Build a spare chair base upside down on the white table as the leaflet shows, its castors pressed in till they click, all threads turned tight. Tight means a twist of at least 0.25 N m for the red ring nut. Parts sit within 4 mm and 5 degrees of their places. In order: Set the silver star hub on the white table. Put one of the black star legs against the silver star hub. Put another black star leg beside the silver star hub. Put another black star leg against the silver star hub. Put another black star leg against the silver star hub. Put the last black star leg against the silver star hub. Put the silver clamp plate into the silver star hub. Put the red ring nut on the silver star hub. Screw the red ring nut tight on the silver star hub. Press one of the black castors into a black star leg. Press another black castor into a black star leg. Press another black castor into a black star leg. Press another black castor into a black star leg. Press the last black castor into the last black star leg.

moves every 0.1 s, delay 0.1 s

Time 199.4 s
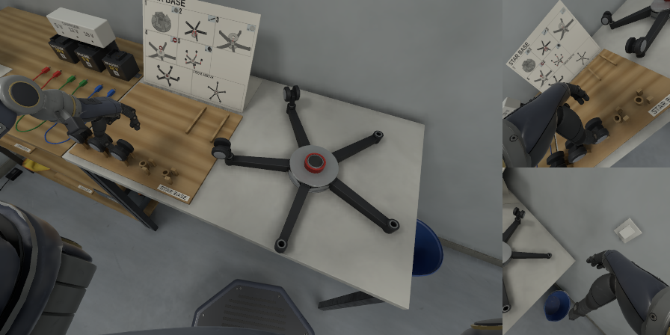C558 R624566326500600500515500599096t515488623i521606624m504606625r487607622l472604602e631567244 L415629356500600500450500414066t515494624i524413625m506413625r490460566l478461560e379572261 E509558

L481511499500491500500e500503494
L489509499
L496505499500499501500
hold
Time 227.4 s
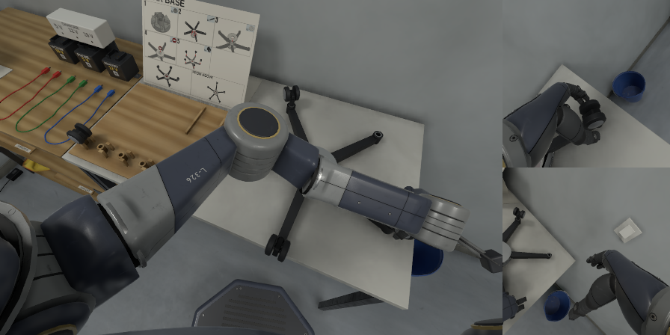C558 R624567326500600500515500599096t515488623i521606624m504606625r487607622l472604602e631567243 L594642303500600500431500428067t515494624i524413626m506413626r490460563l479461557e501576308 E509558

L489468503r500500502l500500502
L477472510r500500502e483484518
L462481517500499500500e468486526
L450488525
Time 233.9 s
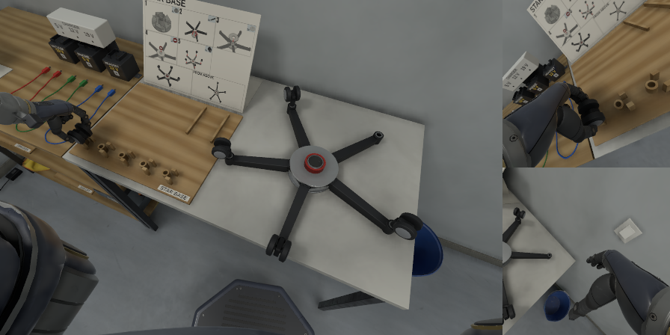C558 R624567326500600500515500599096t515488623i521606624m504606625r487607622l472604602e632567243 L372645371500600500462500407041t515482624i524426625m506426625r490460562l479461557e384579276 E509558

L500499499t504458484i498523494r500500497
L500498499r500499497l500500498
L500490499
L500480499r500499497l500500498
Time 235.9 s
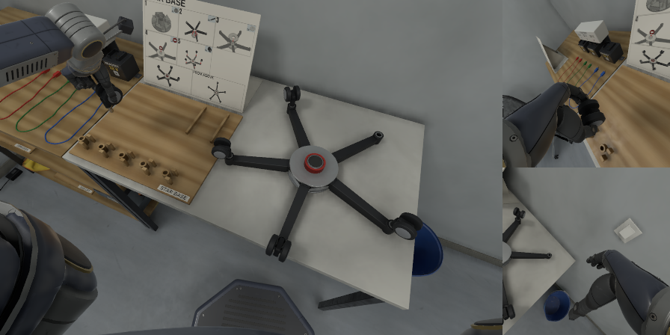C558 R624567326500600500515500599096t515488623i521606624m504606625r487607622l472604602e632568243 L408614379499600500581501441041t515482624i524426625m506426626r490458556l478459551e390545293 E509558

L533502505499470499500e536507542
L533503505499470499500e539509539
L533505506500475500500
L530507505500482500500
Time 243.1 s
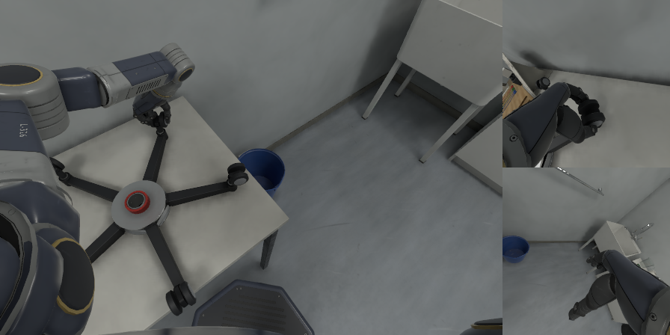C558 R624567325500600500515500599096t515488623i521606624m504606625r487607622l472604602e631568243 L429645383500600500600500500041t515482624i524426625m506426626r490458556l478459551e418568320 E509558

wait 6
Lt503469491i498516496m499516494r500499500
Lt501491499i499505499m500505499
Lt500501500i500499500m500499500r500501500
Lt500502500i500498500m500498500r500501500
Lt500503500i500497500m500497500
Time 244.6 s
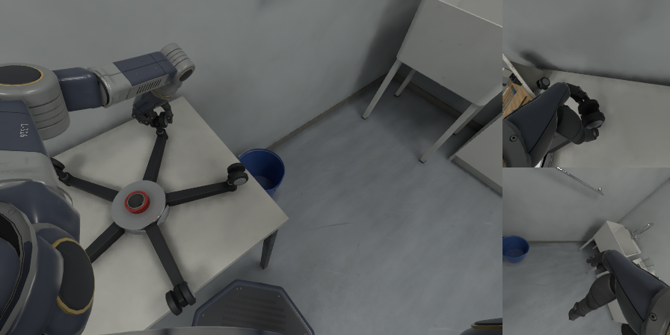C558 R624567325500600500515500599096t515488623i521606624m504606625r487607622l472604602e631568243 L429645383500600500600500499060t515491624i524416626m506416626r490459558l479460552e418568320 E509558

Lt500501500i500499500m500499499l500500503
L500497499r500500502l501500502
L500489499r500500502
L499479499r500500502l500500502
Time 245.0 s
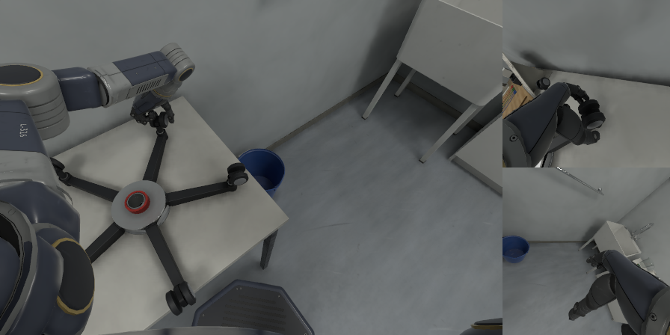C558 R624567325500600500515500599096t515488623i521606624m504606625r487607622l472604602e631568243 L429644383500600500600500499067t515494624i524413626m506413625r490460563l479461557e418568320 E509558

L499471499r500500502l500500502
L499466498500501500500r500500502
L499460497500504500500e491476496
L498454495500508499500r500500501e488470493
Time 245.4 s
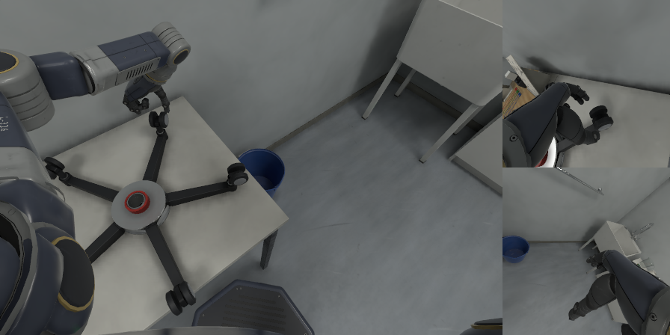C558 R624567325500600500515500599096t515488623i521606624m504606625r487607622l472604602e631568243 L429631383500600500600500498067t515494624i524413626m506413625r490460565l478461559e415562319 E509558

L494450489500513500500l500500501e479467484
L491450482500517500500e473467476
L486458471500519500500e466474467
L482471462499518500500e460493460
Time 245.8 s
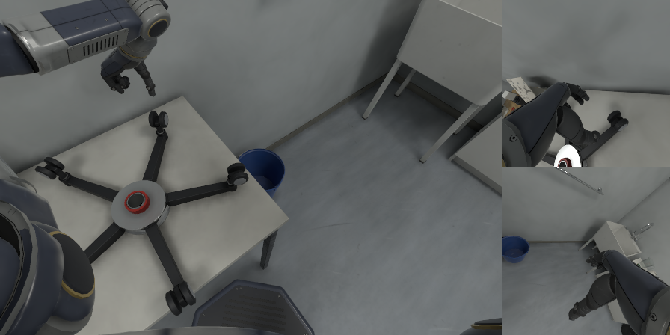C558 R624567325500600500515500599096t515488623i521606624m504606625r487607622l472604602e631568243 L426609377500600500597500476066t515494624i524413626m506413625r490460566l478461560e406547312 E509558

L479485460500516499500e461508458
L480497462500514499500e467505457
L483503467500511500500
L487506472499507500500
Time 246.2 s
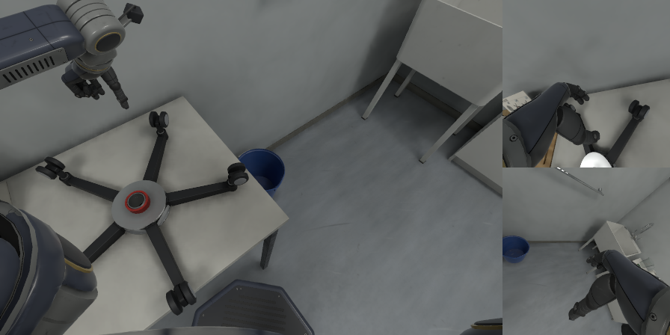C558 R624567326500600500515500599096t515488623i521606624m504606625r487607622l472604602e632568243 L418604361500600501589500454066t515494624i524413626m506413625r490460566l478461560e390546293 E509558

L491508480499504500500
L494510487
L497507493
hold
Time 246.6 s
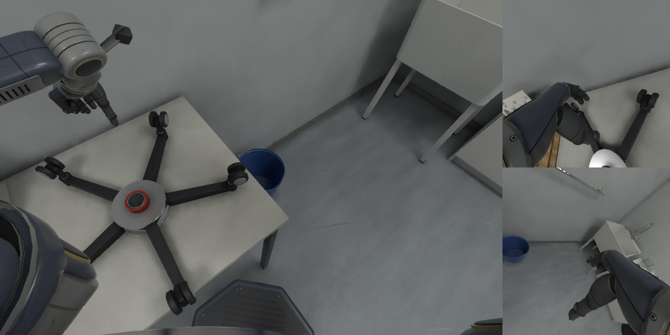C558 R624567326500600500515500599096t515488623i521606624m504606625r487607622l472604602e631568243 L415607353500600500586500449066t515494624i524413626m506413625r490460566l478461560e384548282 E509558

hold
hold
hold
hold
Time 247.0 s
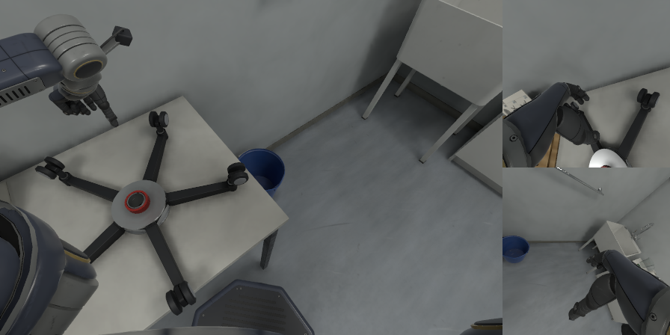C558 R624567326500600500515500599096t515488623i521606624m504606625r487607622l472604602e631568243 L415607353500600500586500449066t515494624i524413626m506413625r490460566l478461560e384548282 E509558

hold
hold
hold
hold
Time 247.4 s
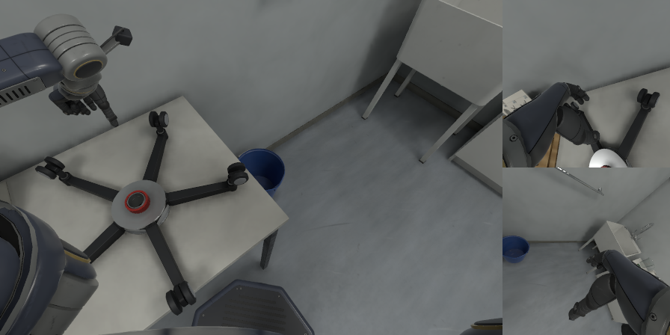C558 R624567326500600500515500599096t515488623i521606624m504606625r487607622l472604602e631568243 L415607353500600500586500450066t515494624i524413626m506413625r490460566l478461560e384548282 E509558

done
